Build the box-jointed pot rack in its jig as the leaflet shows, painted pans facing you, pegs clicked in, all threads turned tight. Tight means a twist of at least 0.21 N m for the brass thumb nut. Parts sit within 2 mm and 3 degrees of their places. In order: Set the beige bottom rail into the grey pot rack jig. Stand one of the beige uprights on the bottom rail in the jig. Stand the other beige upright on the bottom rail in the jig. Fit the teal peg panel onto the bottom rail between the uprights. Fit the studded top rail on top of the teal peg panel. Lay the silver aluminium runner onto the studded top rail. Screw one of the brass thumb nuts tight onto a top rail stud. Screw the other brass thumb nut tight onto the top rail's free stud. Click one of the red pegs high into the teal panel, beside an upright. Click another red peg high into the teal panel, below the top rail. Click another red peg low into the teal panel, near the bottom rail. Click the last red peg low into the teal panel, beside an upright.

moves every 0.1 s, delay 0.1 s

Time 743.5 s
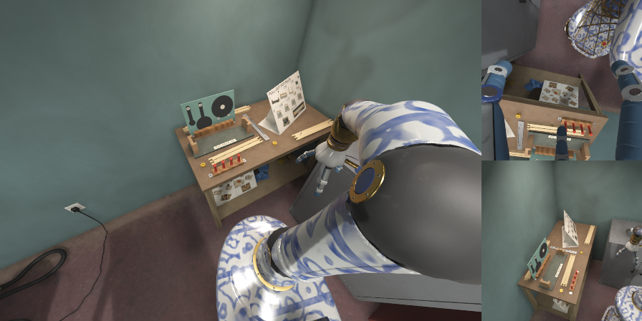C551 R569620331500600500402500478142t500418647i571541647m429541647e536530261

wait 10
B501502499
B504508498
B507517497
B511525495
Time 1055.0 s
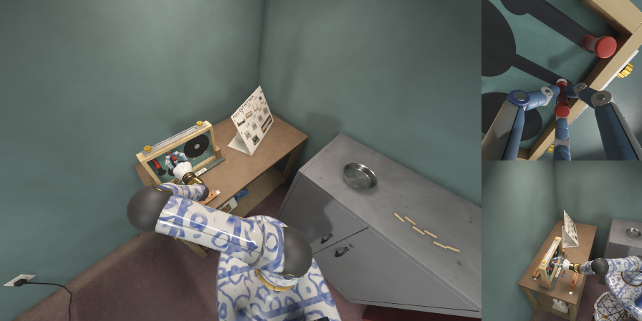C551 R415650375434497575502400498007t500488645i510506646m490506646e452583283

hold
hold
R498500502
R496500505
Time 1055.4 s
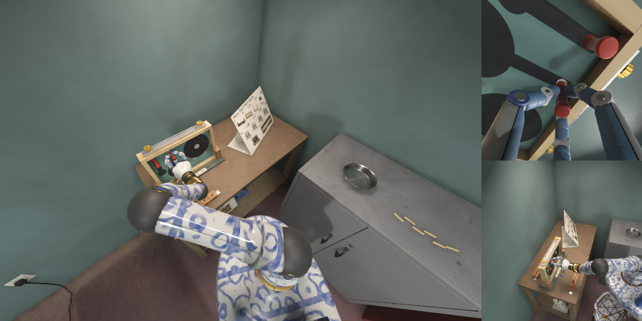C551 R414650376434497575502400498007t500488645i510506646m490506646e452584283

R495500506
R494500506
R493500508
R493500508
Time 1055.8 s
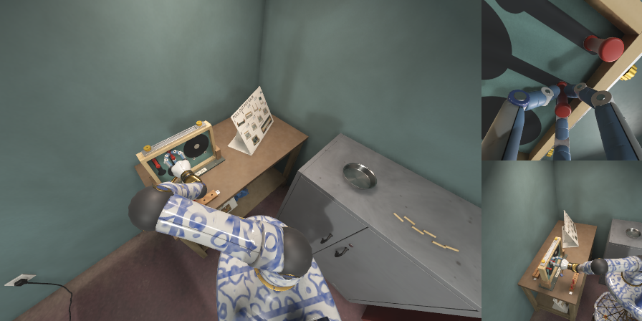C551 R413650378434497575502400498007t500489645i510506646m490506646e452585284

Rm529483476
hold
R496500504
R499500501
R501501498
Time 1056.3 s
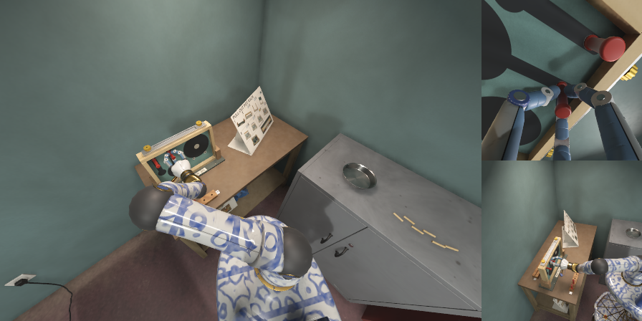C551 R413650378434497575502400498007t500489645i510506646m490506646e452585285

R502501497501500501500
R502500497
R501500499500500500500
hold
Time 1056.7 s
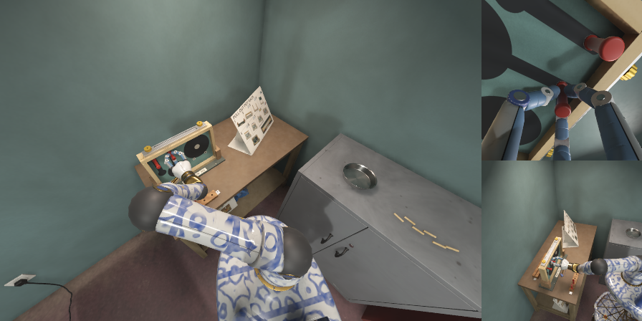C551 R414650376434496575503400497007t500488645i510506646m490505646e452585284

hold
Rt500511494i484491490m516491490
Rt500501500i499500500m501500500
Rt500499500i501500500m499500500
Rt500499500i501500500m499500500
Rt500498499i501500499m499500499
Rt500498499i502501499m499501499
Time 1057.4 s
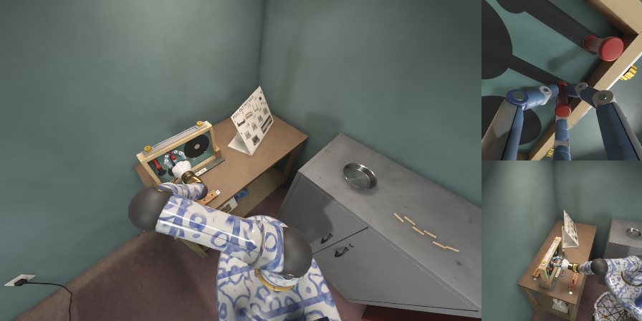C551 R414650376434496575502400498012t500486646i512507647m488507647e452585284

Rt500494500i506503499m494504499
Rt500494501i506503500m493504500
Ri504502501m495503501
hold
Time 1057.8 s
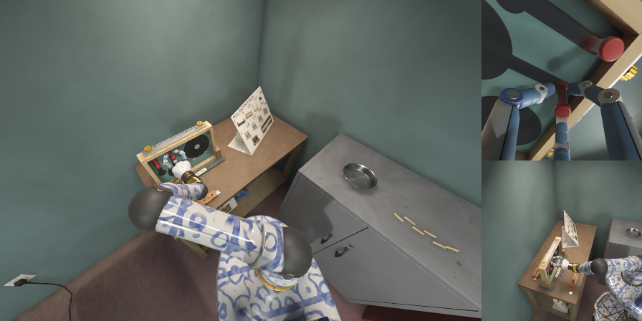C551 R414650376434497575502400498024t500480646i518510646m483510646e452585284

hold
Rt500500501
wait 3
R509500489
R518501479499500499500
R519503475495500497500
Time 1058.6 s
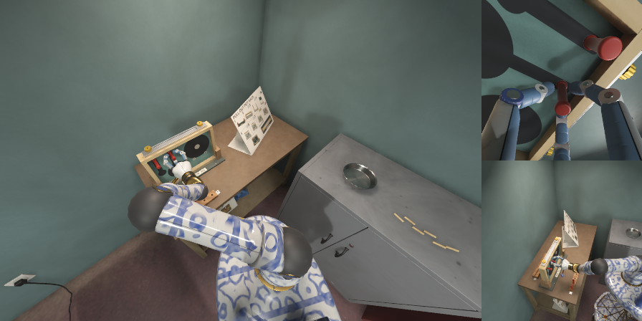C551 R414650376434496575502400498026t500479647i518510647m481511647e452584283

R518507476490501494500e507479485
R515511477484503490500
R512515478478503486500
R511517479475503483500
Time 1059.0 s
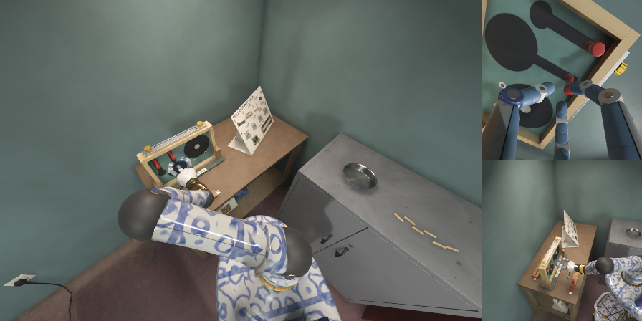C551 R423654364437514576493401512026t500479647i518510647m481511647e456574277

R511517479475504483500
R511517478475504483500
R511517479475503483500
R511517481474504483500
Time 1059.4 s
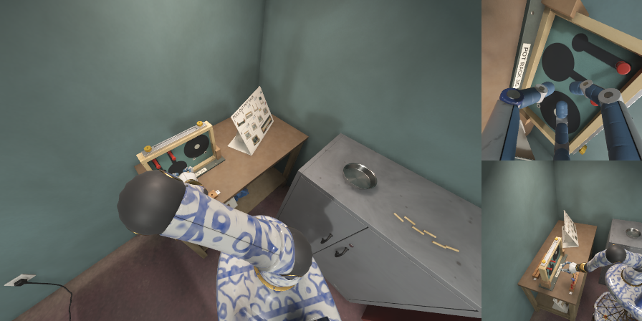C551 R429663355449555566472417548026t500479647i518510647m481511647e468556276

R510517481474504483500
R510517481474504483500
R510517482475504483500
R510517482475503484500
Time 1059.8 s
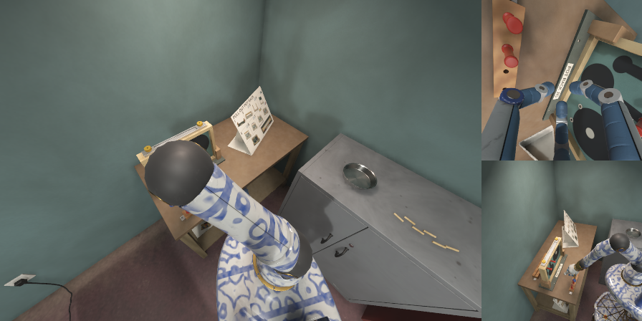C551 R434672345471586541459450576026t500479647i518510647m481511647e478549285

R509517482475503485500
R508515485478503487500
R506513488482503489500
R503507493489502494500
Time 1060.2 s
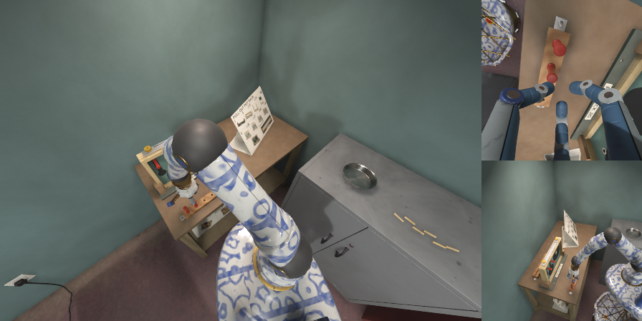C551 R439680336494599509456489589026t500479647i518510647m481511647e482552300

hold
hold
hold
hold
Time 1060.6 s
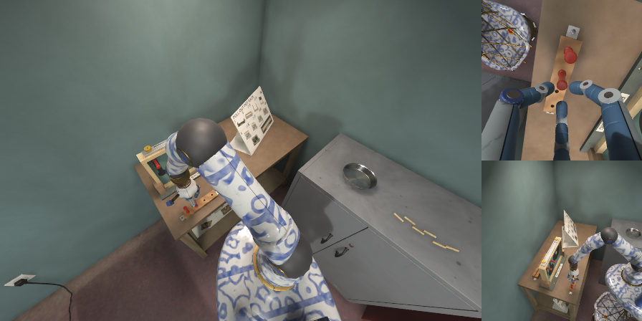C551 R440682334500600500457500590026t500479647i518510647m481511647e481555304

hold
R500511500
R500522501501500500500
R500525501
R501524500
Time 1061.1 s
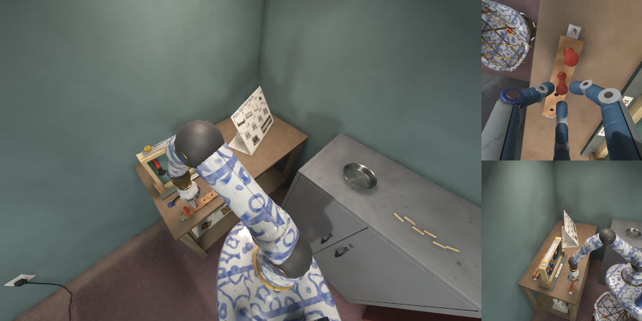C551 R440687334500600500457500590026t500479647i518510647m481511647e479558305

R500520500
R500515500
R500508500
hold
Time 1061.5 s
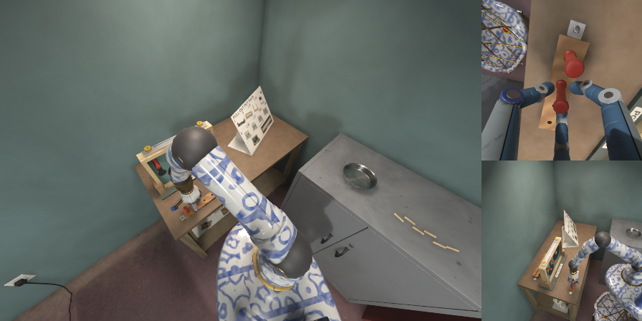C551 R440695335500600501457500590026t500479647i518510647m481511647e475564308

hold
Rt500503500i497499500m503498500
Rt500506500i495498500m505497500
Ri495498500
Rt500506500i495497500m505497500
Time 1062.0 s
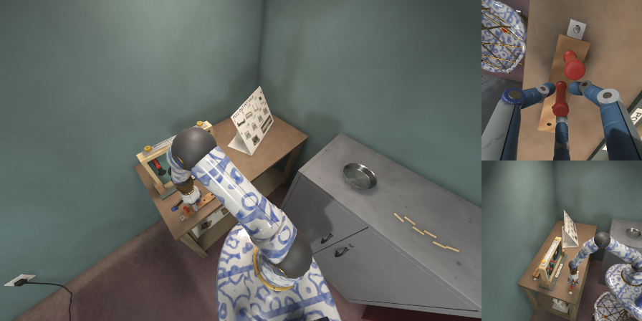C551 R440697335500600501457499590021t500482647i516510647m484509647e475564308

Rt500505500i495497500m505497500
Rt500506500i495497500m505497500
Rt500502499i498498499m502499499
Rt500511494i487492492m513492492
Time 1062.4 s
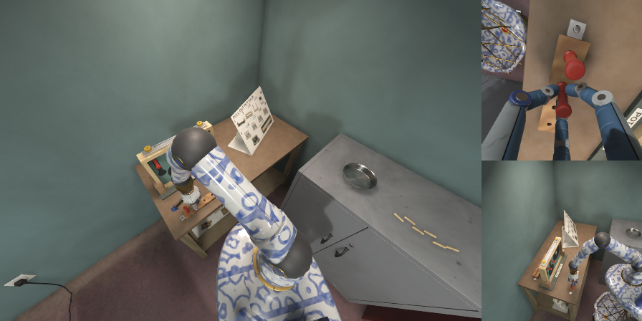C551 R440697335500600501457499590011t500488648i512507648m488507648e475564308

Rt500519488i476486482m524486482
Rt500525484i470482475m530483475
R501498500t500524484
R500491500
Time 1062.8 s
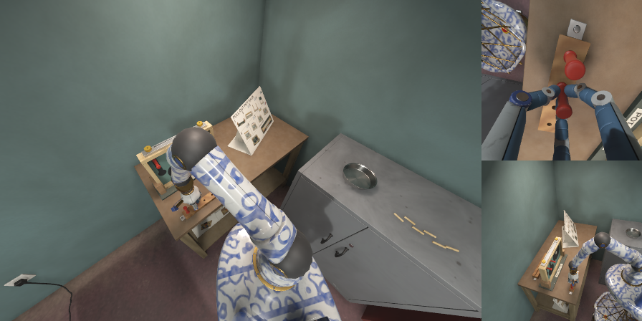C551 R440697335500600501457499590007t500489646i511507646m489506646e475564308

R500483500t500523485m529484477
R500478500
R501477500
R500485500
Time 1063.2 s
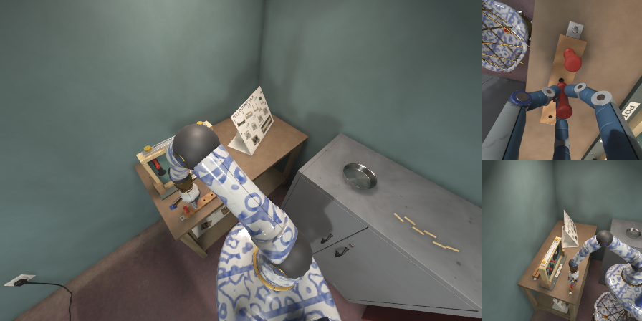C551 R440690335500600501457499590007t500490646i511507646m490506646e477560306

hold
hold
hold
R501500509506500505500
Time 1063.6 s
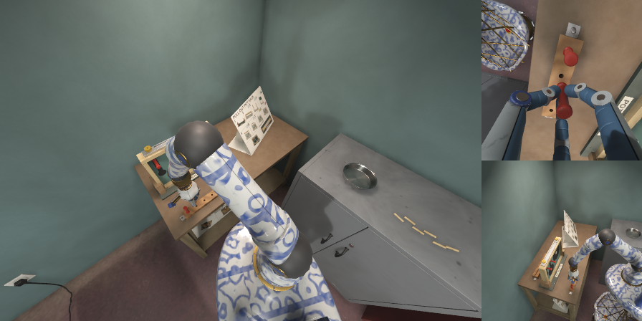C551 R440686335500600501457499590007t500490646i511507646m490506646e479558305

R501500519513500511500
R501500525518500516500
R501500529521500518500
R501500531522500519500
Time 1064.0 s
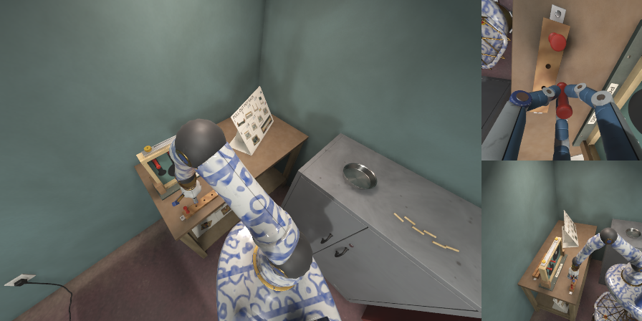C551 R440687342485597517459478588007t500490646i511507646m490506646e481555303

R501500531522500520500
R502500532523500519500
R502501532523500519500
R501501532523500519500
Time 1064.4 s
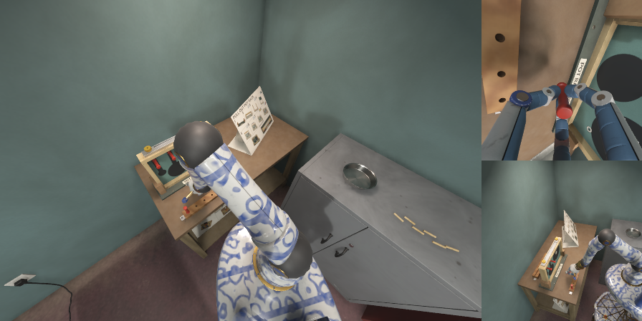C551 R440686357459579547470440575007t500490646i511507646m490506646e478559305

R501501533523500520500
R501502532523500520500e483553526
R501503532523500520500
R500503533523500519500
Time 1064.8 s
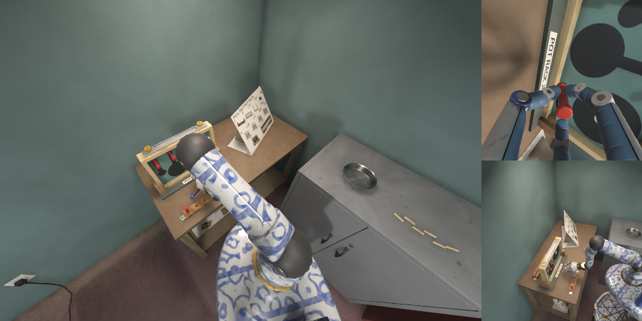C551 R439685372441545567492414550007t500490646i511507646m490506646e471577316

R501503532522500519500
R501502527519500517500
R501502520515500513500
R501501511509500507500
